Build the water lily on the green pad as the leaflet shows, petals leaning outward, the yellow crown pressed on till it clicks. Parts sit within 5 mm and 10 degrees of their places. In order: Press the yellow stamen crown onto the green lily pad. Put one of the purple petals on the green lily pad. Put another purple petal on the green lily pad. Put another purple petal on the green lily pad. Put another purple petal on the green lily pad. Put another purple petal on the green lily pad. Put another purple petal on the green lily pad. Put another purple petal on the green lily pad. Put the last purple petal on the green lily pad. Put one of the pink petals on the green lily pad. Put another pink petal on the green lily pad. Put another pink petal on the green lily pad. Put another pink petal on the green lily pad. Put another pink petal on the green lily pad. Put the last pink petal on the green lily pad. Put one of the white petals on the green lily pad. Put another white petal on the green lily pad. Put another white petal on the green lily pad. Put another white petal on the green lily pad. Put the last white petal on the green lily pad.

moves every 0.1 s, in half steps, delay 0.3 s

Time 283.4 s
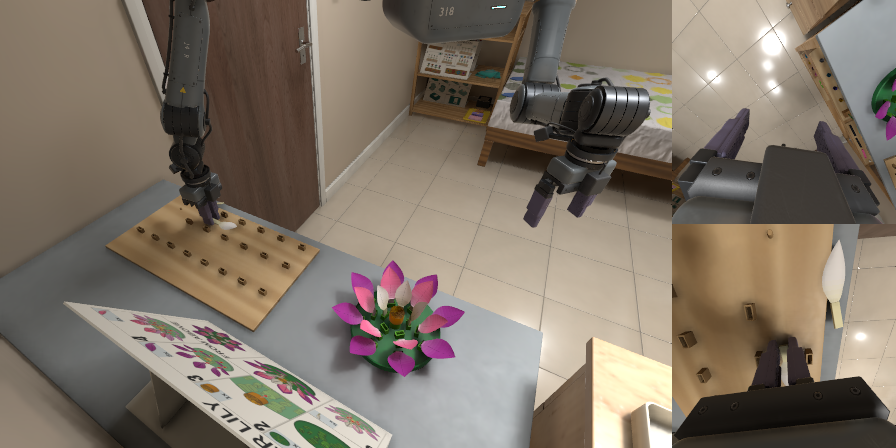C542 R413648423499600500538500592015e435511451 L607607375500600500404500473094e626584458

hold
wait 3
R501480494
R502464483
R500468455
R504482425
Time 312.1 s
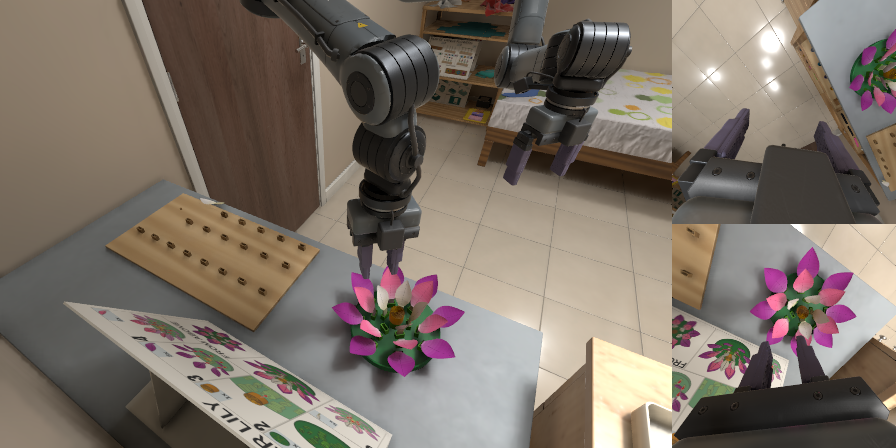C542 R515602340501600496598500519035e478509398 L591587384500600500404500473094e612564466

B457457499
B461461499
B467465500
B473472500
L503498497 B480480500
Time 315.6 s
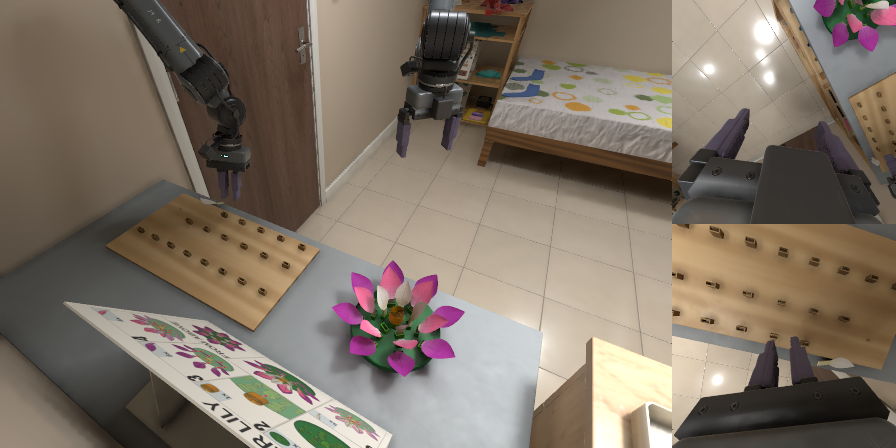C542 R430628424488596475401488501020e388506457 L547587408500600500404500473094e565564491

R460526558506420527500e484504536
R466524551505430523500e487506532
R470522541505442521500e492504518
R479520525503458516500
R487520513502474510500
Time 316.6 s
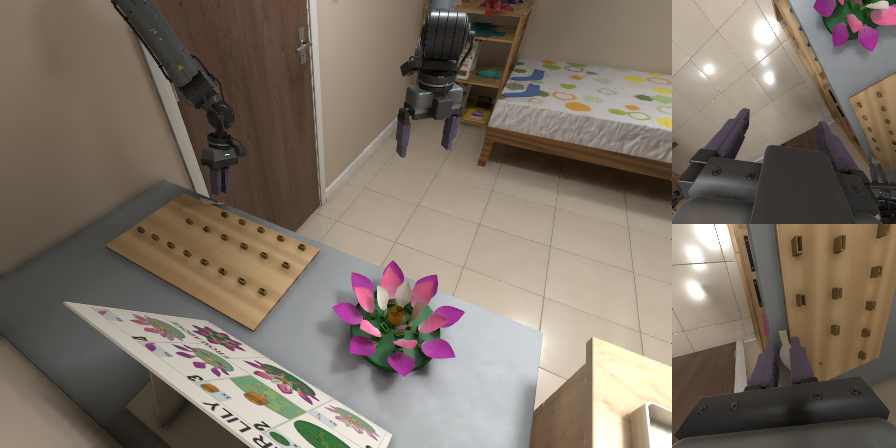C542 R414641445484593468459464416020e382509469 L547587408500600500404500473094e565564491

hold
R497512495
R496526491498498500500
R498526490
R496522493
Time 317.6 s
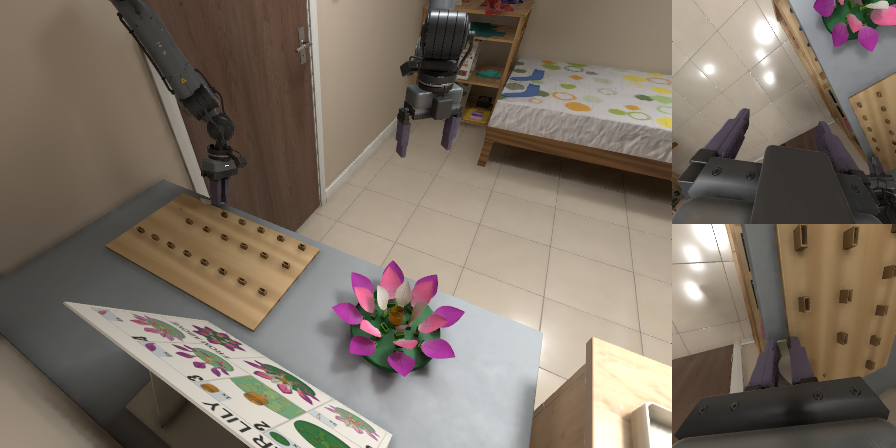C542 R413648442484593467459463416020e384514467 L547587408500600500404500473094e565563491

R498500500500500500497
R500500500500500500496
hold
hold
R500500500500500500497
hold
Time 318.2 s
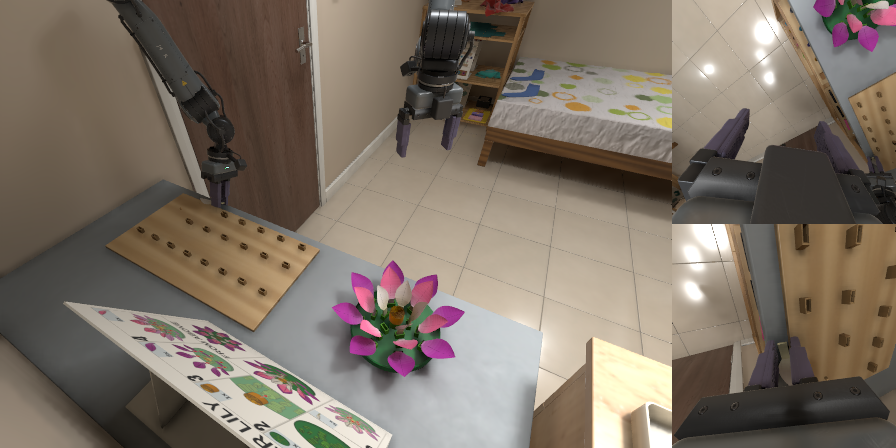C542 R413649441484593467459463416018e385515466 L547587408500600500404500473094e565563491

R500500500500500500497
hold
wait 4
R489484494503504497500
R474468485507512494500
R450468468511522487500
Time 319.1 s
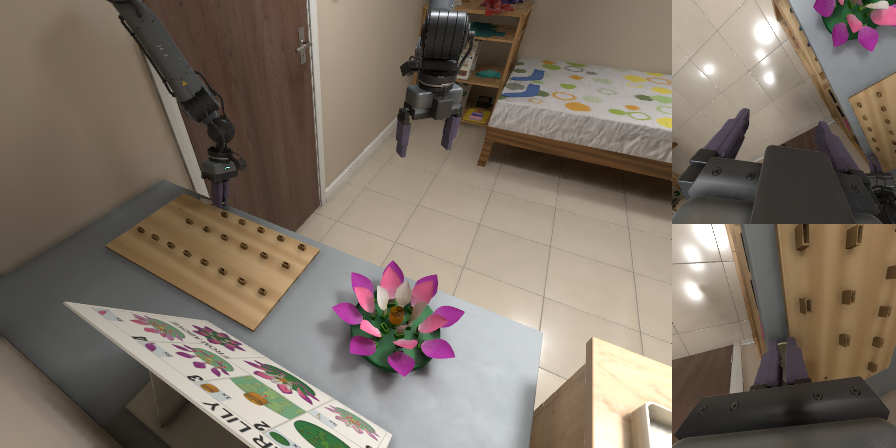C542 R413649441484593467459463416012e385515466 L547587408500600500404500473094e565563491

R432476454518532480500
R418484446522540479500
R414488445524542480500
R422494452523538483500
R436496459520532487500
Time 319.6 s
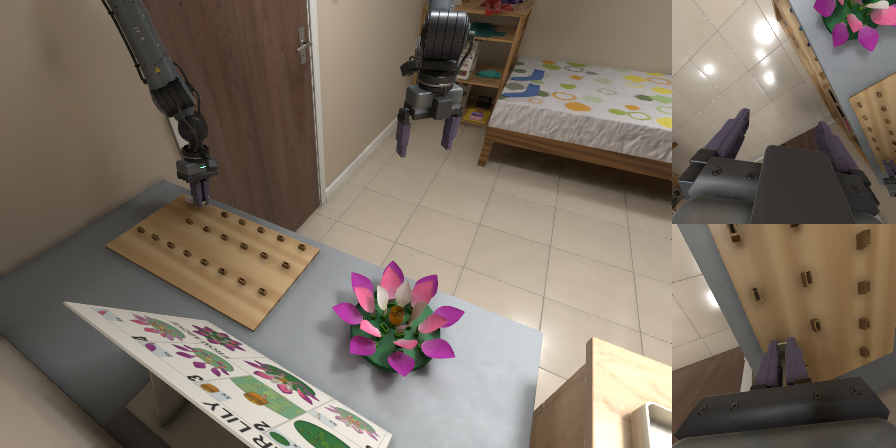C542 R401643433490597480440478423012e381507470 L547587408500600500404500474094e565563491

R457502471515522493500
R475508479509514494500
R488512490
R496510499
R500506500
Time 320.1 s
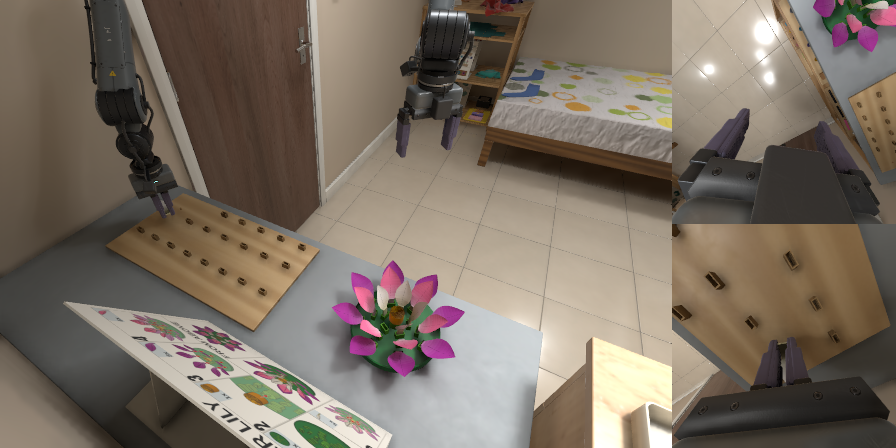C542 R384642422499600499418499442012e384509465 L547587408500600500404500473094e565563491

R500504500
hold
hold
hold
R500508500
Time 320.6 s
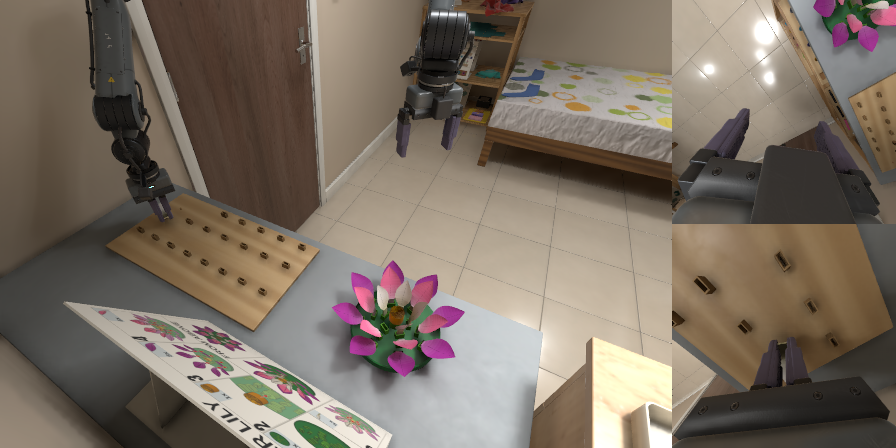C542 R383644422500600500418500443012e386511463 L547587408500600500404500473094e565563491

R500516500
R500520500
R500516500
R500508500
R500504500
hold
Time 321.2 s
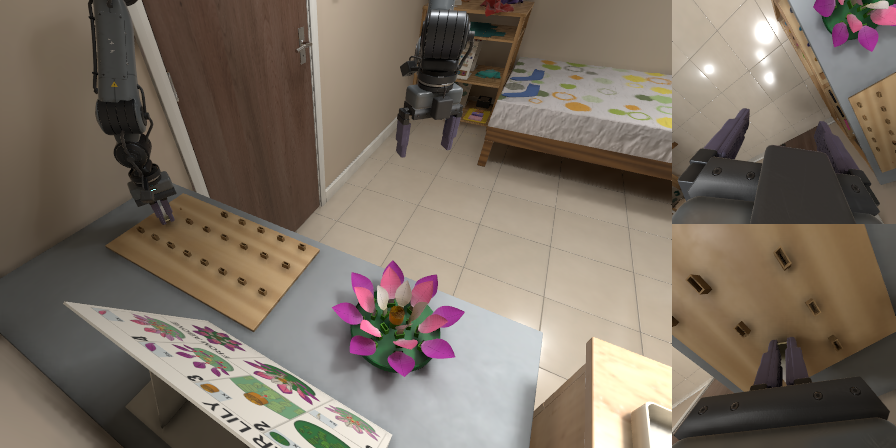C542 R383647422500600500418500443012e387513462 L547587408500600500404500473094e565563491

hold
R500500500500500500512
hold
hold
hold
hold
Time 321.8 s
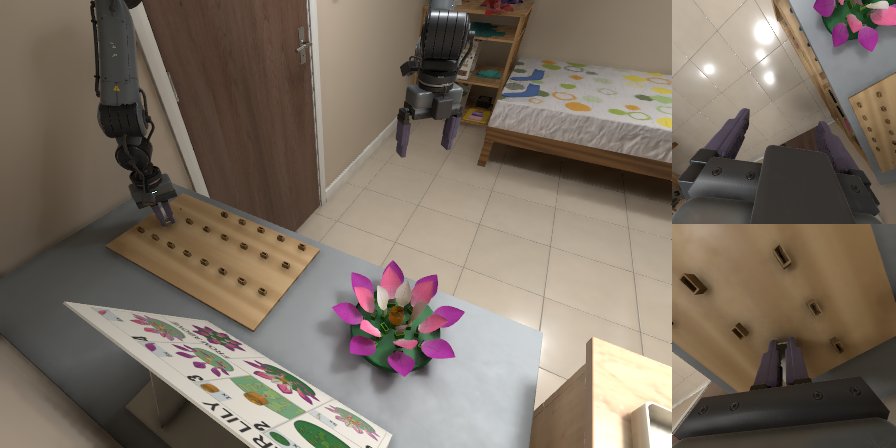C542 R382648422500600500418500443012e387514461 L547587408500600500404500473094e565563491

hold
R500480500
R500460500
R500458498
R500468500
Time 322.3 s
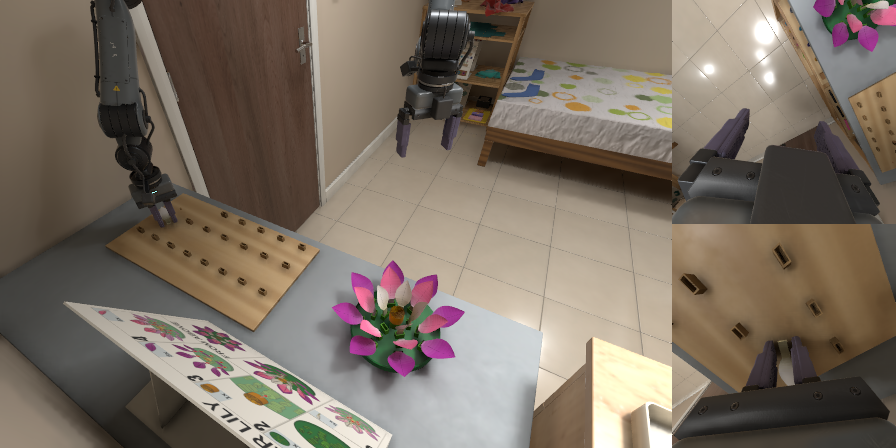C542 R383648422500600500418500443024e387514461 L547587408500600500404500473094e565563491

R502478500
R500486500
R500494500
R500498500
hold
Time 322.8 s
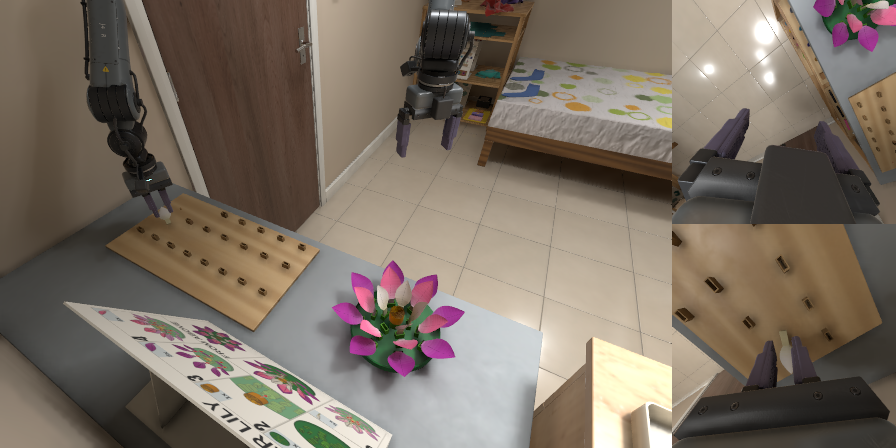C542 R383639421500600500418500443024e384508465 L547587408500600500404500473094e565563491

hold
R498500502500518500520
R497498503500536500500
R495498507500556500500
R496500509500572500500
R496500509500580500500
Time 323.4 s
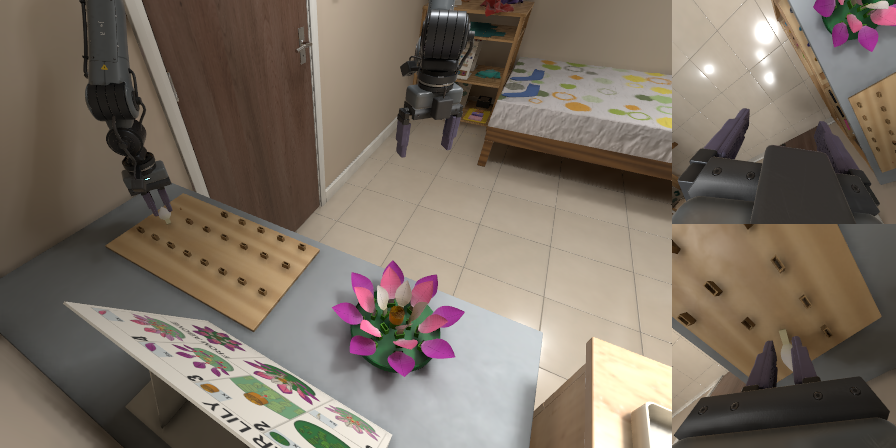C542 R382638422500600500413500451024e383507466 L547587408500600500404500473094e565563491

R494500510500586500500
R493498508500590500500
R494498510500590500500
R494500510500588500500
R493500508500588500500
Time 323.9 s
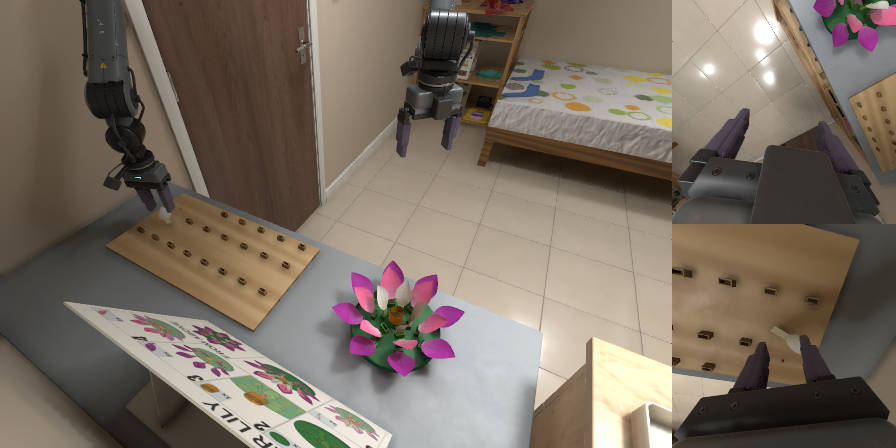C542 R381638424500600500402500522044e382507468 L547587408500600500404500473094e565563491

R494498510500588500500
R494498510500590502500
R494498510500590500500
R494500510500588500500
R494498510500588500500
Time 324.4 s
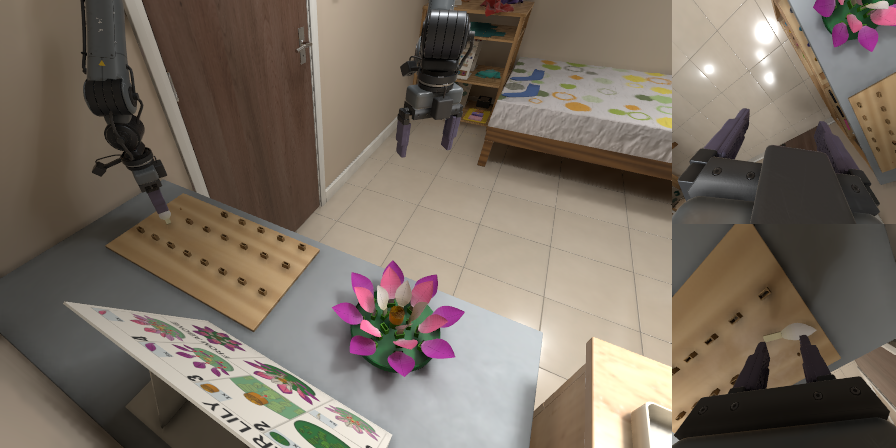C542 R379638427500600500452500588044e381506470 L547587408500600500404500474094e565563491

R494498510500590500500
R493500508498588500500
R494500510498584500500
R496500509500574500500e499492496
R495504505500562500500e501500496
